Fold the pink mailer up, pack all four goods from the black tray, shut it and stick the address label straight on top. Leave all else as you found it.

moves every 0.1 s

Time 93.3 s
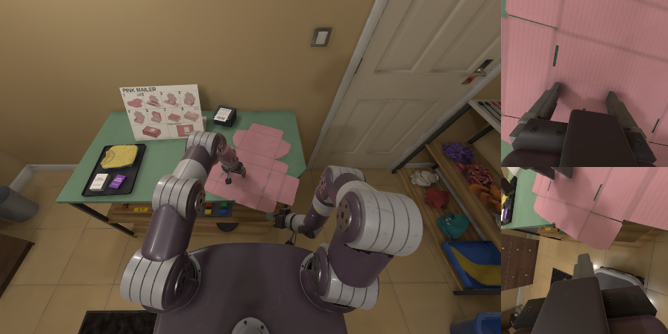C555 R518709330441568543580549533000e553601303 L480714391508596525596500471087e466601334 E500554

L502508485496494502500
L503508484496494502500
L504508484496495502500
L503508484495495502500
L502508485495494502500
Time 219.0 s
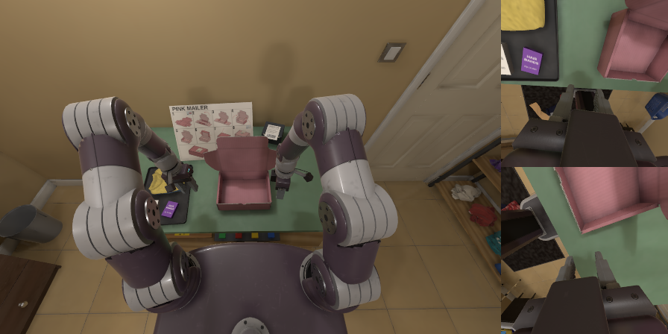C554 R529677344500600490516510598040e536559317 L438671345521598494598479502040e437557311 E500554

B500503500
B500511501
B501523501
B502535501
B502545501
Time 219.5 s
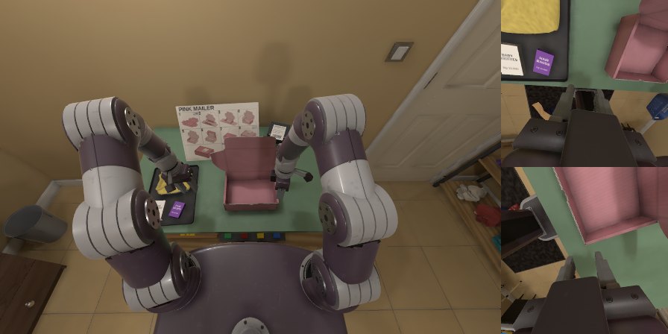C554 R528677344500600490516510598040e537559317 L437671345520598494598480502040e438557311 E500554

B502554502
B503560503
B503565503
B503567503
B504567503
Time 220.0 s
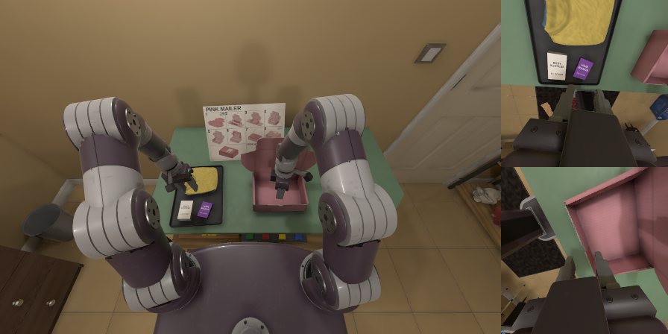C554 R529677345500600490516510598040e539559317 L438671345521598494598479502040e440557312 E500554

R500499499 B504563502
B503559502
B502551502
B501541502
B501531501
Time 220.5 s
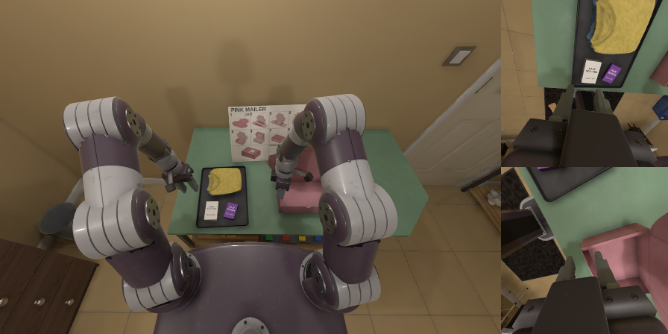C554 R530677345501600490516510598040e539559317 L439671345521598494598479502040e440557312 E500554

B501520501
hold
hold
hold
hold
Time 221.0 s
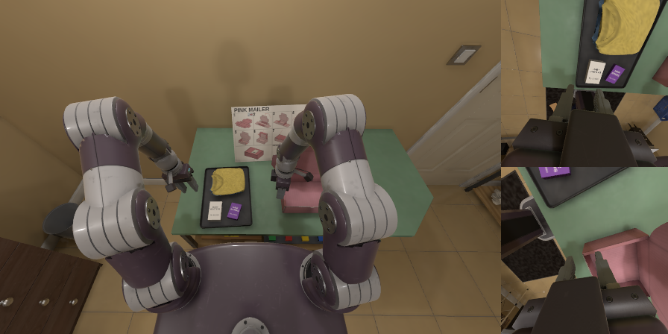C554 R529677345500600490516510598040e535559317 L438671345520598494598480502040e436557312 E500554

hold
hold
hold
hold
R498500500501500500540 L502500502501499499460
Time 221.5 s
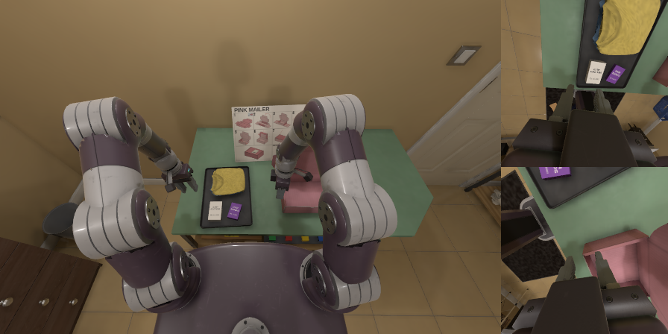C554 R529677345500600490516510598040e535559317 L438671345521598494598479502040e436557312 E500554

R481503506504497500540 L508507515506497496500
R463506512507494500540 L515515529511494492500
R454508515509493500518 L517518537514492490500
R453508517510493501500 L517518539516492490500
R453507516510493501500 L517517539516492490500
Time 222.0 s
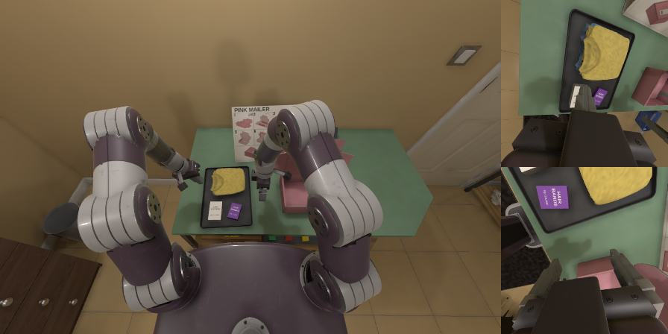C554 R509681352501600504506496600094e524563317 L446679362535592517593464507000e436566317 E500554

R453507516510493501500 L518516539516492490500
R453508516510493501500 L518516539516492490500
R453509516510493501500 L517516539516491489500
R457514516508494501500 L516515539517491489500
R461521516505496501500 L516515538517492490500
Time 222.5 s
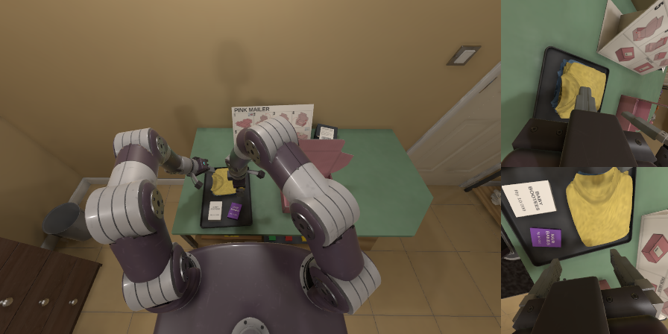C554 R487686360500598518495482598094e509572317 L454688381546578543584447508000e436583322 E500554

R466529515503498501500 L514516531514493492500
R471531514 L511517524511494493500
R483521508 L507517514507496495500
L504517506
R500499500 L502518501
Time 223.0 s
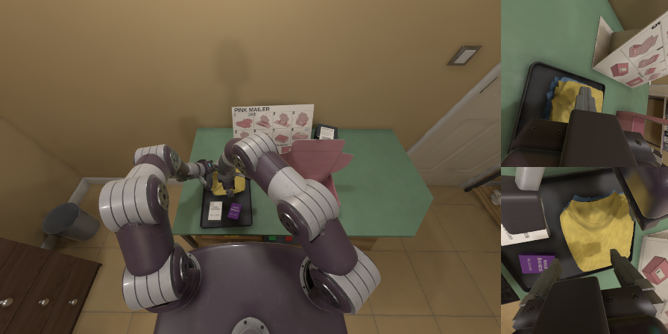C554 R475697365499598520494480598094e502586320 L459698392549566557577437506000e438600324 E500554

L501517499
L501511499
hold
hold
hold
hold
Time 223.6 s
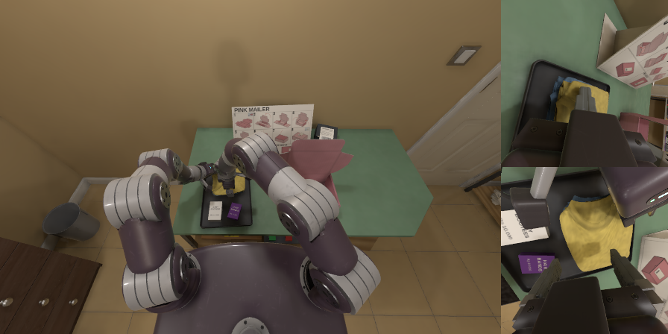C554 R475697365498598521494479598094e501586320 L459702392549565558577437505000e437605325 E500554

hold
R501498499
R501497500
hold
R501499499
hold
R501501500
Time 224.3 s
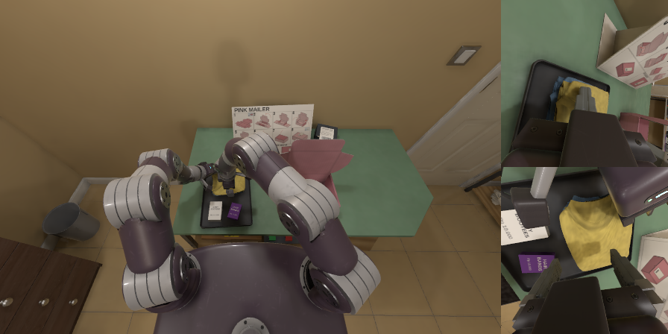C554 R475697366498598521494479598094e502585320 L459702392549565558577437506000e437605325 E500554

R499512503497499500500
R498524506495499499500
R499524506494499499500 L499502501
R500516503495500500500 L497503501501499501500
R501510500 L498503500
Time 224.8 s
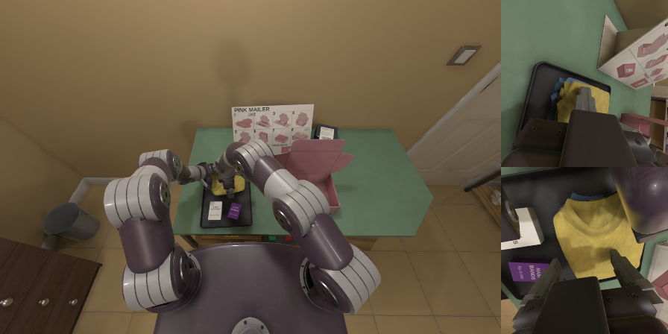C554 R474706368500599512492488599094e501596324 L458703393548565559578437506000e437605325 E500554

R501506499 L500504499
R501503500
L500503499499500500500
hold
hold
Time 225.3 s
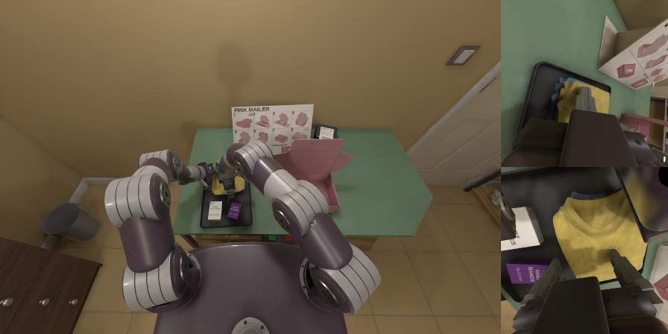C554 R474707369499599513492487599093e501598325 L458703394549565559577437505000e437606326 E500554

R500499505505500500500
R500497510509500501500
R499497515
R499498518502500500500
R498498520501500500500
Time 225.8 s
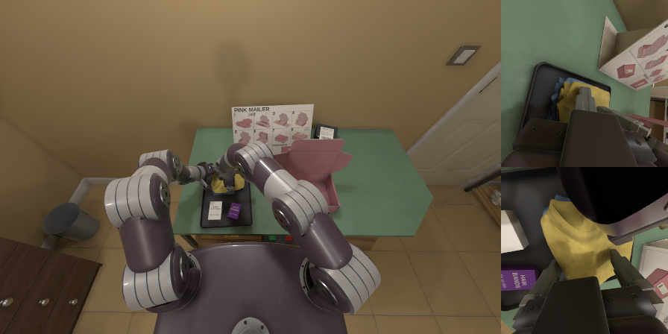C554 R473707375499598520492480598094e501599325 L458703394549565559577437505000e437606326 E500554

R498496521502500500500
R499494520503500500500
R499493518503500500500
R500495512503500501500
hold
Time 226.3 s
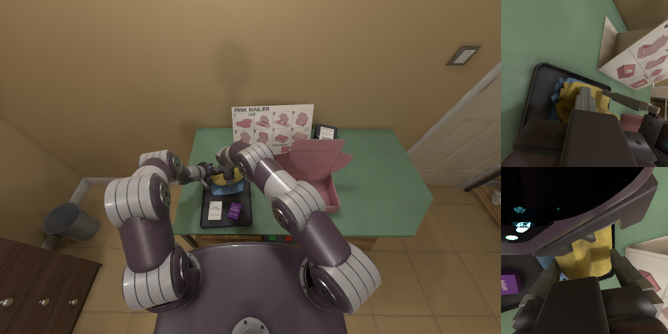C554 R473705384498597524492476597094e502602327 L458703393549565559577437505000e437606325 E500554

hold
R500499500500500500500
hold
hold
R500497500500500500460
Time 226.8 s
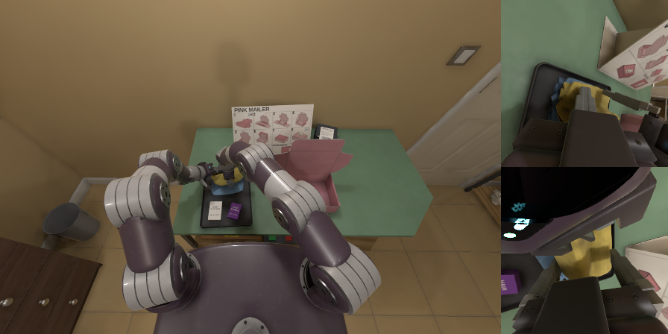C554 R473705384498597524492476597094e502602327 L458703393549565559577437505000e437606325 E500554

R500496500500500500460 L501501498
R499495501501500501460 L498495498
R498494501501500501460 L495490497500500500500
R499493501501501501490 L491484496
R500493501501502501490 L489483493
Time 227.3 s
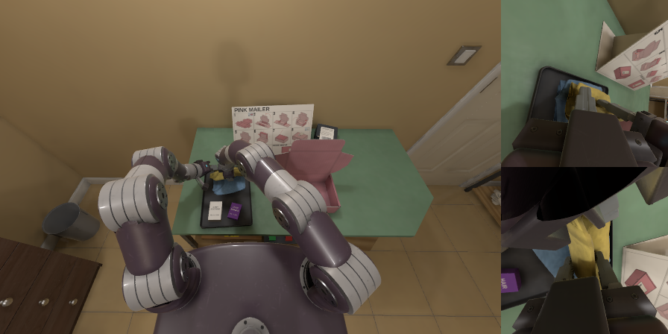C554 R472703384499597525492475597043e502601327 L454698392548565559578437506000e435602324 E500554

R501496499500501501490 L493487495
R502499498500500501460
R502500499500500500490
R501499499500501500490
R500499499500500500490
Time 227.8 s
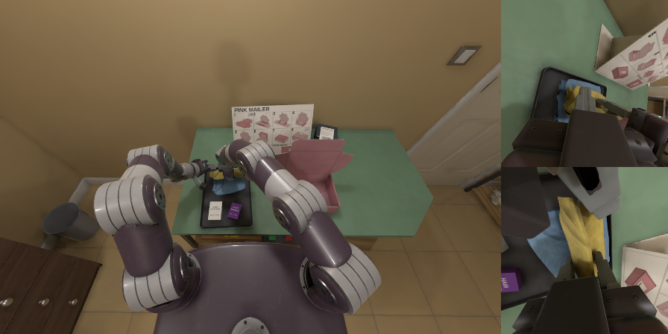C554 R473703384498597524492475597041e502600327 L453696392549565559577437505000e434599323 E500554

hold
hold
hold
R504476497 L489491491
R508455493499501500500 L477484483
R518453483496503500500 L471480478
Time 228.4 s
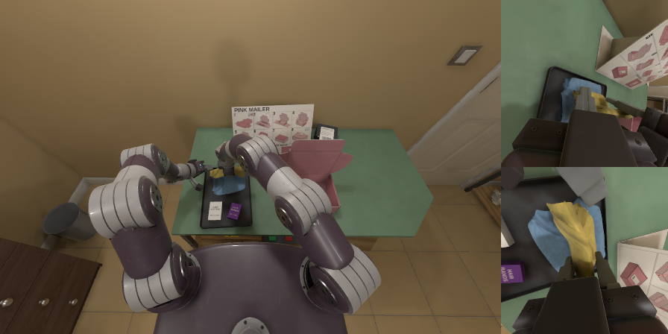C554 R474694382498597525492475597041e504591325 L448693388548565559577437506000e431596320 E500554

R529466473492504500500 L474482479
R538473467490505500500 L484489487
R542476467490505499500 L495496496
R546479472491504499500
R550483477492503499500
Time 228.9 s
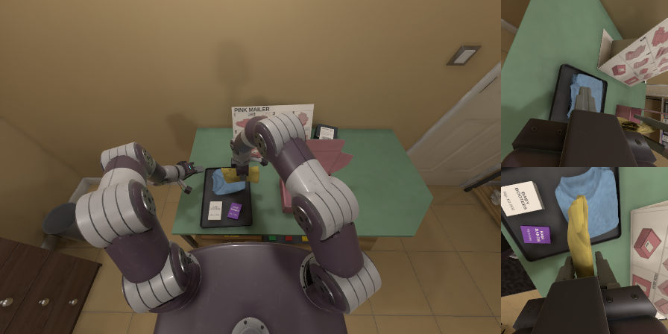C554 R493679368499599511500489599041e515571321 L441688383549565559577437505000e426591317 E500554

R554486484494501500500
R557489489496501500500
R559492493497500499500
R559495496499500499500
R559497498
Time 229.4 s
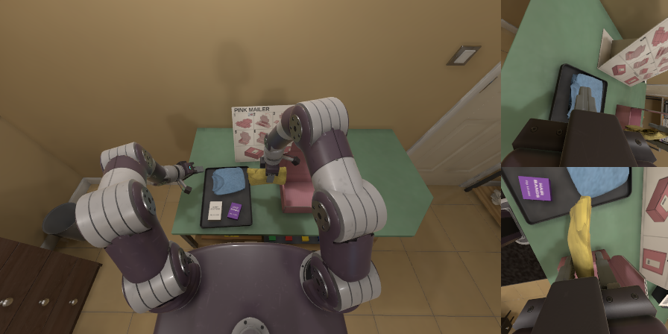C554 R519675364499600505501495600041e532562320 L440688383549565559577437505000e426591317 E500554

R558499500502500499500
R558499502503500499500
R559500502503500499500
R559503503504500499500
R557508504505501499500
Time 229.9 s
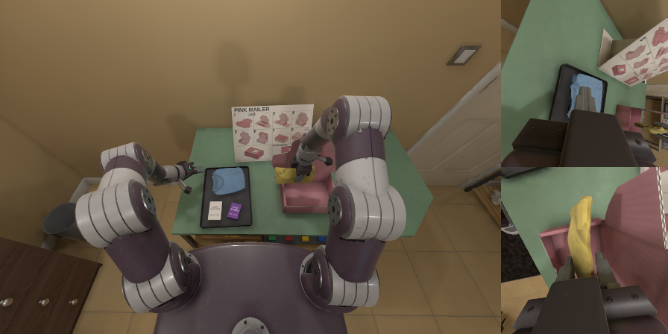C554 R549675365499600509501491600041e550561320 L440688383548565559577437505000e426591317 E500554

R554515506507501499500
R549520507508500499500
R532514504506500499500
R513505501
hold
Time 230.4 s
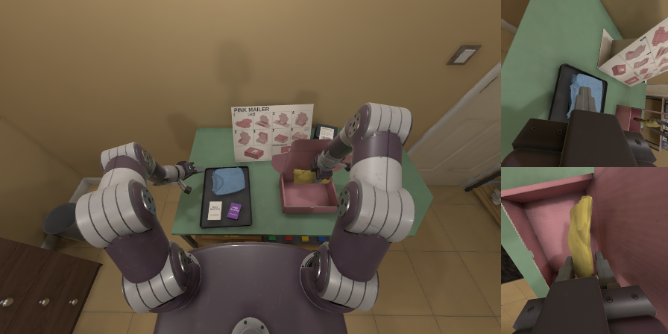C554 R571682368500598519501481598041e562566321 L440688383548565559578437505000e425591317 E500554

hold
L500499499
R501499499
R501507502502500499500 L506503503
R500522507505500498500 L514510509500498500500
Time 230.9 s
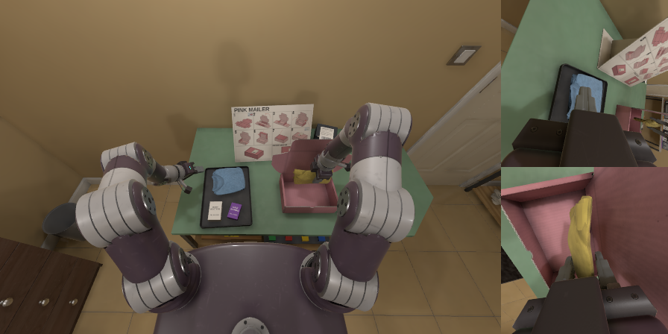C554 R572683368501598520501480598041e562567322 L441689384548565559578437505000e426592318 E500554

R500532509507500496500 L521515514500497500500
R500533508506500495500 L524517516500497500500
R500527503504500496500 L523516516500497500500
R500520496501500498500 L522516515500496500500
R500515488497500500500 L519515512
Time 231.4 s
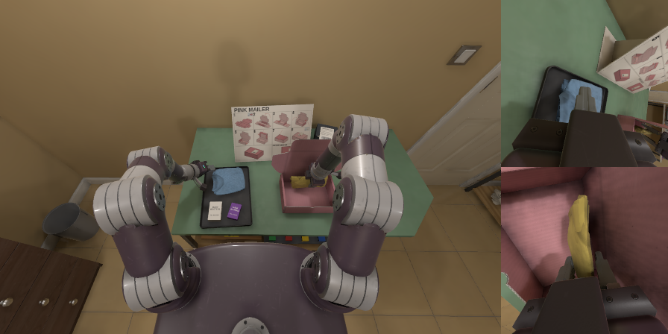C554 R572698371506596527500473596041e561579328 L453698392546565561577437510000e435601322 E500554

R500512482493500501500 L513516508500498501500
R500511479491499502490e504502507 L507516504e506515507
R500511478491499502490 L503517501e502516506
R500510478492500501490 L501513500501499500500
R499509480494500501490 L500506499
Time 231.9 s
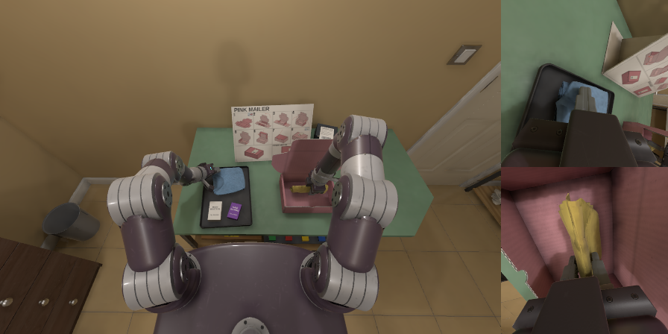C554 R571704361503599513500487599028e564582331 L457706395544565562577437512000e438609325 E500554

R500506486496500501490
R500505490497500501490
R500505494497500500490
hold
hold
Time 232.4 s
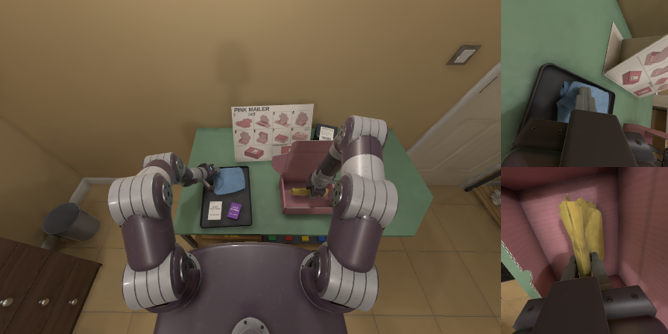C554 R571705359503599512501488599027e564582331 L457707395544565562577437512000e438609326 E500554

hold
R501505497499499499540
R501505499501499499540
R501502503502499499540
R502497504502499499527
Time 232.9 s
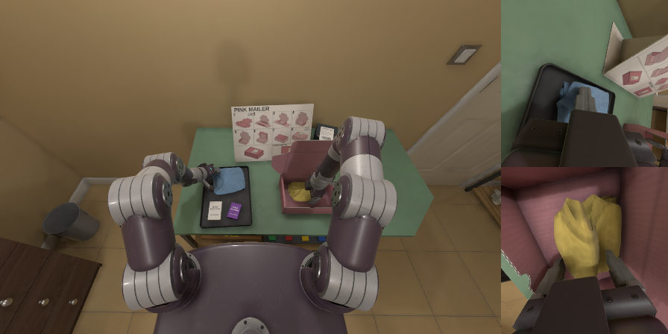C554 R571706359504599514500486599078e564583331 L457707395544565562577437512000e438609325 E500554

R502496501
R501495498500500500500
R500493495496500501500
R500489492493500502500
R499476493493500502500
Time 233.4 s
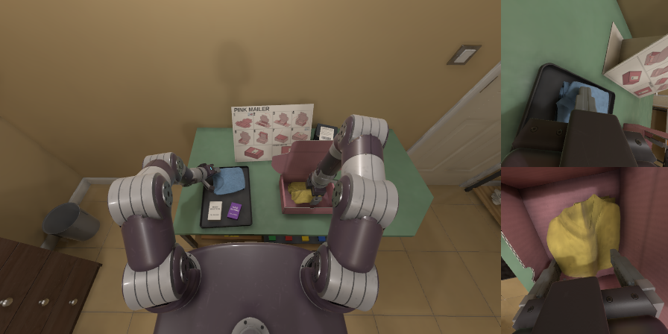C554 R571704358503599511499489599094e564580330 L457707395544565562577437512000e438609325 E500554

R497462496494500502500
R492455500496500502500
R487459501
R489474502
hold
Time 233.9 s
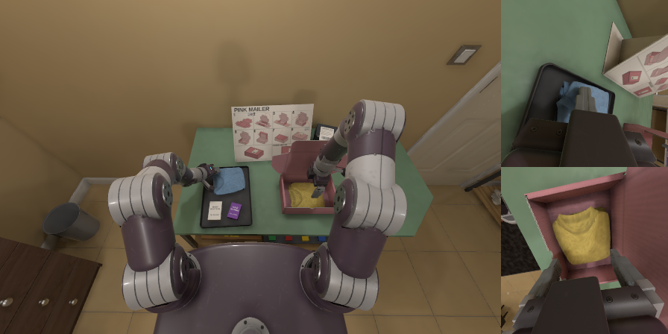C554 R568685358500600504500496600094e560566324 L457706395544565562577437512000e438609326 E500554

hold
hold
R479499499
R458498499501500500500
R448498499502500500500
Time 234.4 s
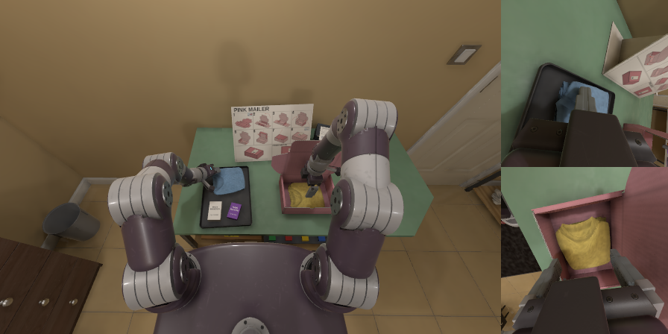C554 R558685358500600504500496600094e554565324 L457706395544565562577437512000e437609325 E500554

R447499499
R448500499502500501500
R449500499
R449499499502500501500
R449499500
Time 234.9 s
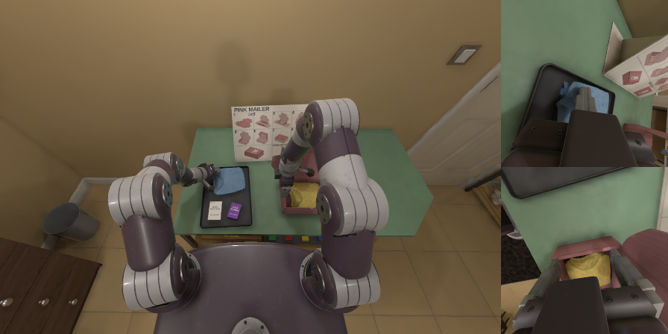C554 R531685358500600507500493600094e536565323 L457707395544565562577437512000e438609325 E500554

R449501502502498501500
R449504506503497501500
R450507510504496501500
R451510513505495501500
R451510515505494501500
